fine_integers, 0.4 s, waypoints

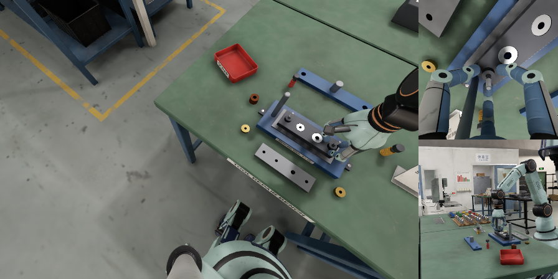R 379 70 57, 0 0 -100, 98 22 0, 30, tips 0 -23 146, 20 12 146, -20 11 146. Base. Camera 25 245 534, 28 23 -93, 62 -78 0
37878,6962,5667,-19620,-24531,69,3029,0,-2347,14591,2024,1170,14615,-1974,1098,14613,0,0,0

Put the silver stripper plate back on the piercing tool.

36981,7551,9775,-20120,-24121,70,3131,0,-2351,14683,2013,1177,14613,-1960,1079,14614,0,2,-2
